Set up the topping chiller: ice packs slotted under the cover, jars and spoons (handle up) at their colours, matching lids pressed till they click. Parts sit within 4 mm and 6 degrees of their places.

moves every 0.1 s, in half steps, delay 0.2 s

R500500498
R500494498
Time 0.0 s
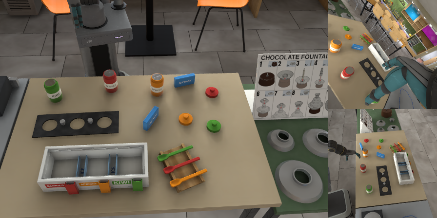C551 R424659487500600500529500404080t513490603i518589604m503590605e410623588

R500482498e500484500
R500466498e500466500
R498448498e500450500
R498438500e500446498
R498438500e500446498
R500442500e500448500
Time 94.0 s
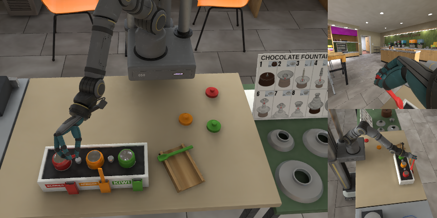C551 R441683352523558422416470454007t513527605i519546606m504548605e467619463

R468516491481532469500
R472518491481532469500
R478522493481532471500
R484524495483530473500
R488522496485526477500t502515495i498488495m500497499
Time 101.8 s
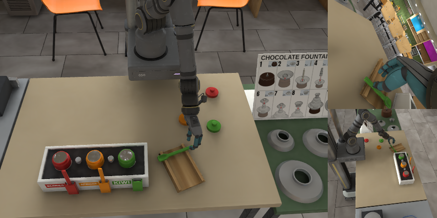C551 R533729396481597487538495408024t513521605i518558606m504558605e514617464

hold
hold
R498516500500502502500
R500532500t500505500i500496500m500497500e503520478
R500544500t500507500i500494500m500495500
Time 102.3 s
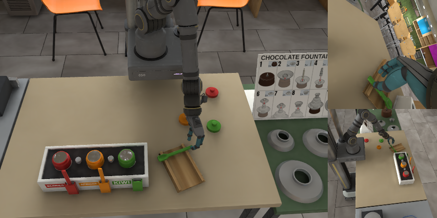C551 R534730397477597489542499409024t513521605i518558606m504558605e516618465

R498542500t500507500i500494500m500495500
R498528500t500506500i500493500m500494500
Rt500506500i500493500m500494500
Rm500494500
Rt500505498i499496498m500499499
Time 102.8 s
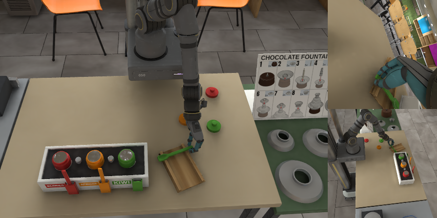C551 R534737397476596489541500409011t513528605i518551606m504552606e517622460

Rt501511496i499494497m500498498
Rt502516494i499491496m500497497
Rt502516494m500495498
Ri499490496
hold
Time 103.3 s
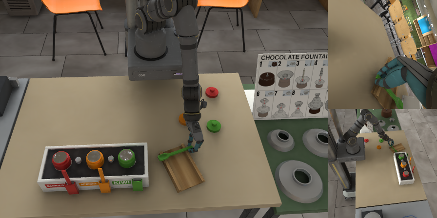C551 R534738398476596489541500409007t512530605i518549606m504550605e516623459

hold
R498482498500500498500
R496460498498504496500
R492428494494512488500
R488406491487520481500
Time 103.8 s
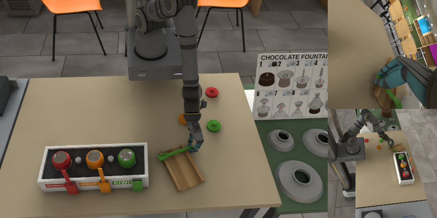C551 R534737397476597489541500409007t513530605i517549605m503550605e516622460

R477398485485526475500
R471400479483530473500
R465408475483530471500
R463416472481532471500
R461424470481532471500
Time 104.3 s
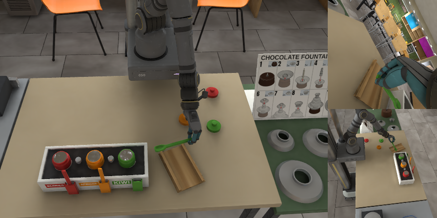C551 R531720395488598484528488405007t513530605i517550605m503550605e509612469

R461430468481532469500
R459436468481530469500
R459440466481530469500
R457444466481532471500t501514495
R457448466481532471500
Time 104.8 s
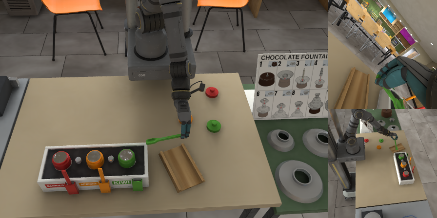C551 R524703388504596471500471404007t513530605i517550605m503550605e501607475

R456452464481532471500
R456456464481530469500
R456460464481532469500
R456462464481532469500
R456464464481532471500
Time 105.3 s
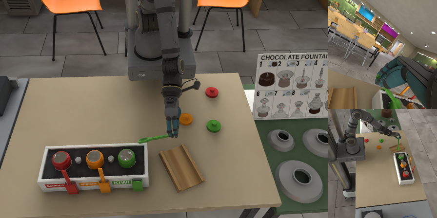C551 R515692381517588456471461412007t512530605i517549605m503550605e498606477

R456468464481532471500
R456472464481532471500
R456474464481532469500
R458476464481530469500
R458480464481530469500
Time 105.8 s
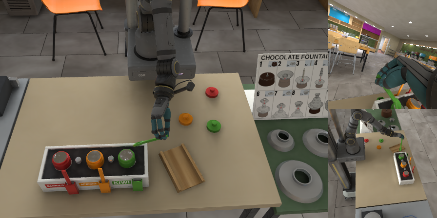C551 R507684372523576440443460428007t512530605i517549605m503550605e497606476

R458484464483532471500
R459488466483532471500
R463492466481532471500
R463496468481532471500
R465502467481532469500
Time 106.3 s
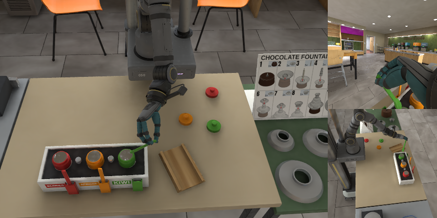C551 R498680364523562425421467449007t512530605i517549605m503550605e497608471

R465508469481532469500
R467516471481532469500
R471524473481532471500
R475534477483530473500
R481542481483528475500
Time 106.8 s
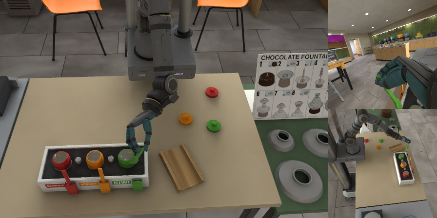C551 R490680357516546413405482473007t512530605i517549605m503550605e497613463

R488542489487522479500
R492538494489516484500
R496524498494510490500
hold
Rt500514495i500490497m500495497
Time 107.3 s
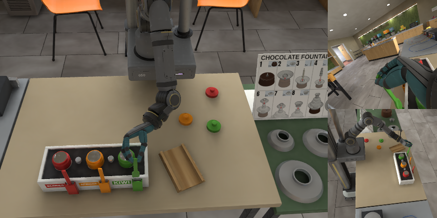C551 R486687353506534406400497493007t512530605i517549605m503550605e498621455

hold
hold
R498504500496498498500
R498510502492498498500
R498516502492500498500
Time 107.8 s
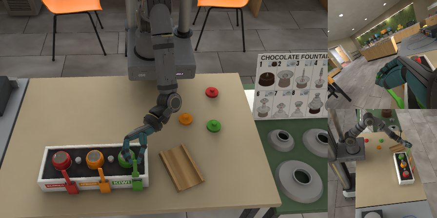C551 R486689353504532405400499495007t511530604i517549606m503550605e499622454

R498516504
R499512514
R497508524
R497508522
R498512512
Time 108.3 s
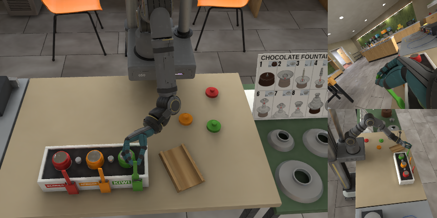C551 R486692354505528404400500495007t511530604i517549606m503550605e499623452

R498512504
hold
R498502500
hold
hold
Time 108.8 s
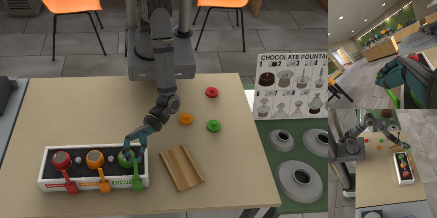C551 R486694357505528404400500495007t511530604i517549606m503550605e499623453

R498516500496500498500
R498534500492500498500
R498550502490500498500t502514495i500490496
R500554502490500500500
R500554504492500500500
R498552504494500500500
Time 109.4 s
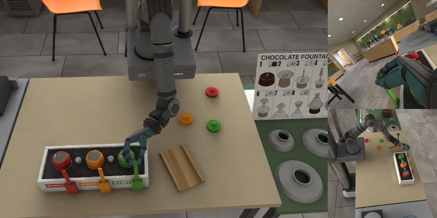C551 R486698357505525403400500495007t512530604i517549606m503550605e500627450

R498536504
hold
hold
hold
R498502500t501510497i499493498m500496499
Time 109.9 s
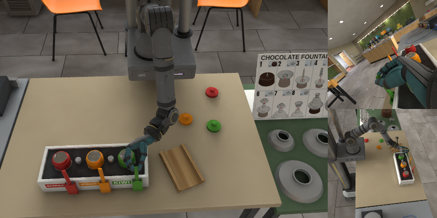C551 R486707357505521402400500495007t512530605i518549606m503550605e501634445

Rt500504499i500498499m500499500
Rt500499500i500501500m500501500
R500498500t500499500i500501500
Rt500498500i500502500m500502500
R500492500t500501500i500499500m500500499
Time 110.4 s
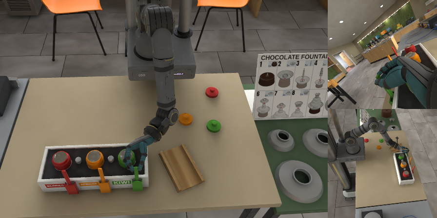C551 R486707358505521402400500495010t512528605i518551606m503551605e501634445

R502478502504500500500t500498500i500502500m500503500
R506456506510498502500t500492500i500508500m500508500
R521434519520498503500t500489499i500511499m500511500
R538424536530496505500m500507500
R560434556538494504500t501495500i500504500
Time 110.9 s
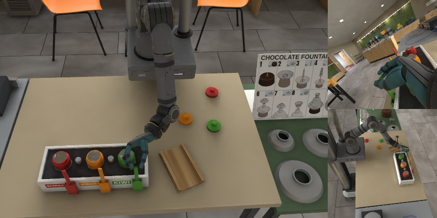C551 R486703358505524403400500494020t512524605i518556606m503557605e501631447

R575454569544494506500
R585480579546494506500
R593500582546494508500
R596516584546494506500
R596528586546494506500
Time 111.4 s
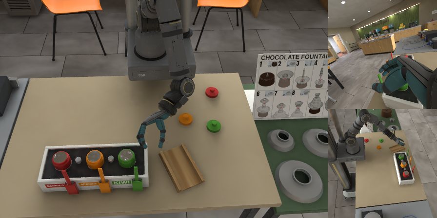C551 R500693371507551414401498490033t513517605i518562606m503562605e501615462

R596536584544496506500
R596540584544496506500
R593546582542496506500
R591548580542494506500
R589552580542494506500
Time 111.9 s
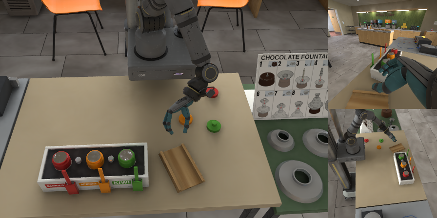C551 R521700390507576435401497485033t513517605i518562606m503562605e506612467

R589554578542494506500
R589558578542496506500
R587562576542496506500
R585564575542494504500
R583566573542494504500
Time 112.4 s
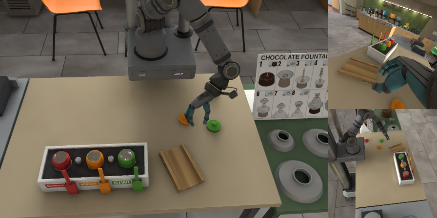C551 R540712408504592461402497481033t513517605i518562606m503562605e513617464

R575564565542494504500
R564558553540496506500
R544544536534496505500
R525530521526496503500
R510516510
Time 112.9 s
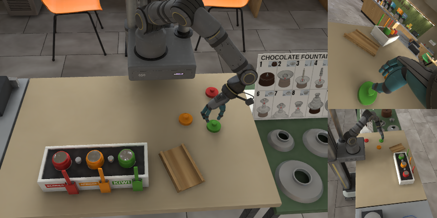C551 R556726423501600491403498476033t513517605i518562606m503562605e523629457

hold
hold
hold
hold
R496514498
R496528496502500500500t500505500i500496500m501498501
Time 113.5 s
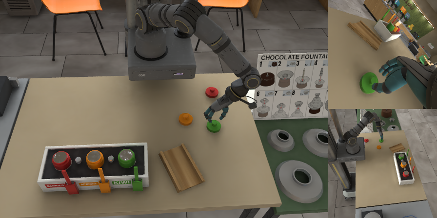C551 R559729426500600499403500475033t513517605i518562606m503562605e525634455

R496538498t500507500i500494500m501496501
R498538498t500507500i500494500m500495500
R498526500t500506500i500494500m500494500
Rt500505500i500494500m500494500
Rt500505500i500494500m500494500
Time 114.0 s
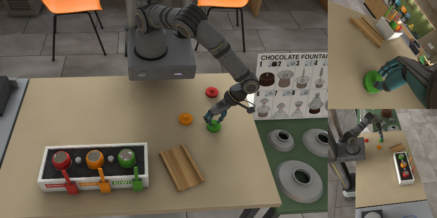C551 R558735425500600500403500475021t513523605i518556606m503558606e526638454

Rt500500499i500499499m500494499
Rt500505499i500496499m500498499
Rt501512497i499492498m500498499
Rt502518495i499489497m500497498
Rt501514496i499491497
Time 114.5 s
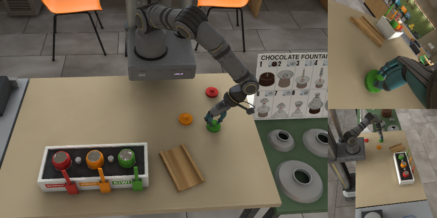C551 R558736425500600500403500475016t513524605i518553606m503553606e526639454

hold
hold
R496482498
R490464494500498500500
R469444481500492500500
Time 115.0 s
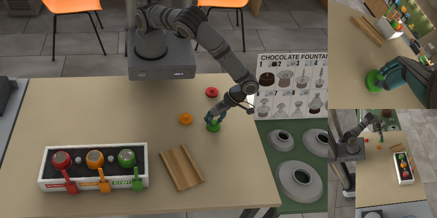C551 R558736426500600500403500475014t513526605i518553606m503553605e526639454

R442436464500486500500
R418434449500482500500
R404438442500482500500t502515495i499490496m500496498
R395444438500482500500t502516494i499488496m501495498
R391450436500482500500t502517494
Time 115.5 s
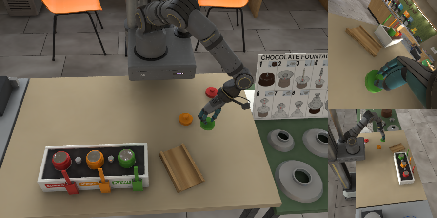C551 R549725419500600500406500467014t513526605i518553606m503553605e519629455

R389454435500484500500
R389456435500484500500i500487496
R389458433500484500500
R389460433500484500500
R389462433500484502500
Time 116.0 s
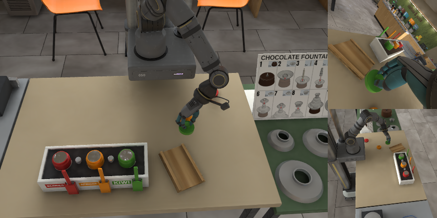C551 R524714404500600500411501454014t513526604i519552606m504553605e502617460

R387464433498484502500
R387466433498482500500
R387468433498482500500
R385474433500482500500
R387478433500482500500
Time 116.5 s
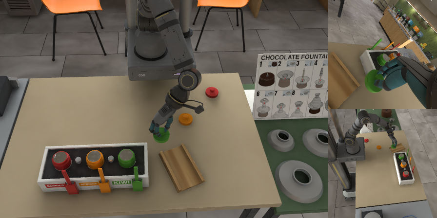C551 R503707391500600500417500445014t513526604i519552606m504553605e493613463

R391486434500482500500
R401494440498482500500
R424506453498484500500
R447514468498486500500
R471514483
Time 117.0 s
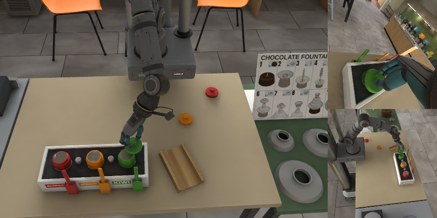C551 R480704377500600500425500434014t513526604i519552606m504553605e484614462

hold
R496502498500498500500
hold
hold
hold
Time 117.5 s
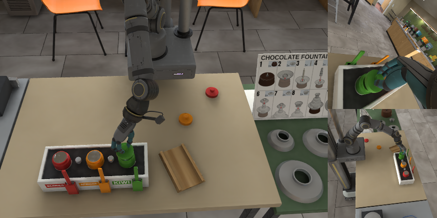C551 R475706374500600500428500430014t513526604i519552606m504553605e481616460

R502512500498500500500
R504524500
R504534500498500500500
R502532498
R500524498
R500518500
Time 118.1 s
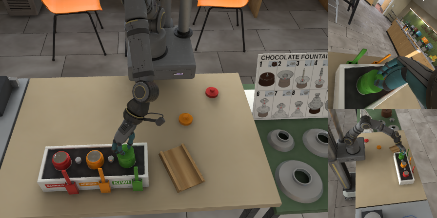C551 R476709374500600499428499430014t513526604i519552606m504553605e481617459

R500520500
R500528500
R498530500t503517494
Rt502517494m500494498
hold
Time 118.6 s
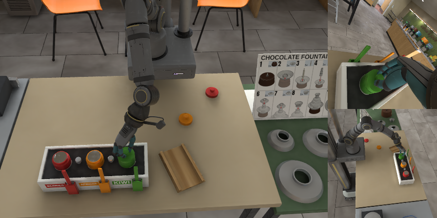C551 R476712374500600498428498430014t513526604i519552606m504553605e482619457

hold
R498512500t501513496i499492497m500496499
R498502500t500505499i499497499m500499500
R498498500t500499500i500501500m500501500
Rt500499500i500501500m500501500
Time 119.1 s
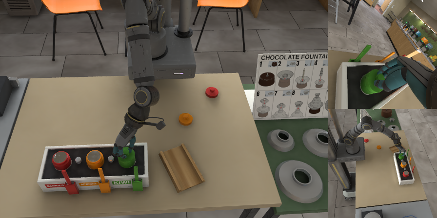C551 R476713374500600498428498430014t513525604i519551605m504552604e482619456

R498498500t500499500i500502500m500502500
R500494502t500501500i500500499m501500500
R502478504500502500500t500497500i500503500m500503500
R508460512500506500500t500492500i500510500m500508500
R531450535500512500500t500493500i499510500
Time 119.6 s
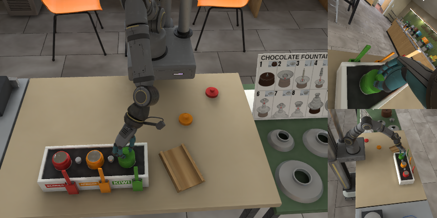C551 R476712374500600499428499430018t513523604i519554605m504554605e482619457

R557454562500518500500t500496500i499506500
R580472585500522500500i499501500
R588492596502524500500
R592510602502524500500i500499500
R592522602502524500500
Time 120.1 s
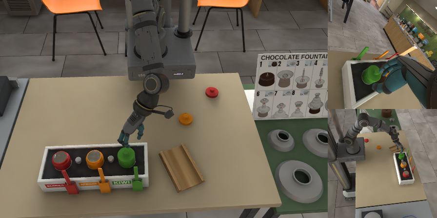C551 R484704383500600498422499437033t513517604i518563605m504562605e486613464

R592530602502522500500
R592534602502522500500
R592540600502522500500
R590544600502522500500
R588550596504522498500
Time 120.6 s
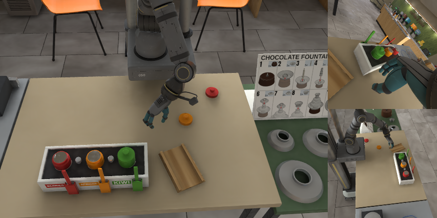C551 R503708404500600499413499451033t513516604i518562605m504562605e494609469

R586552595504520498500
R580560589502522498500
R573562581502520500500
R555560562502518500500
R536550541502514500500
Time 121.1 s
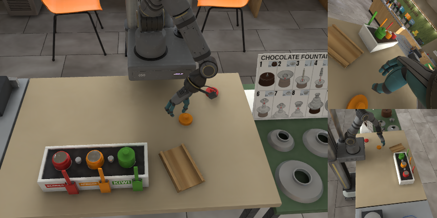C551 R522719425500600500406500465033t513516604i518562605m504562605e502613465

R517532519
hold
hold
hold
hold
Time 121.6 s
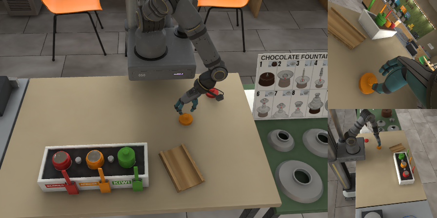C551 R530728434500600501403500474033t513516604i518562605m504562605e509619459

hold
R498516498500502500500
R498532498t500503500i500497500m500498501
R498544498498502500500t500505500i500495500m500496501
R498542498t500505500i500495500m500496500
R498530498t500505500i500495500m500494500
Rt500504500i500495500m500494500
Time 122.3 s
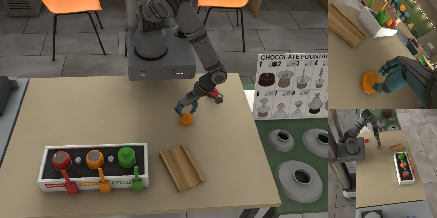C551 R530733434500600501403500475029t513519604i518560605m504561606e511622457

Rt500504500i500495500m500495500
Rt500504500i500495500m500494500
Rt500499500i500499500m500494500
Rt500503499i500497499m500499499
Rt501510497i499494498m500499498
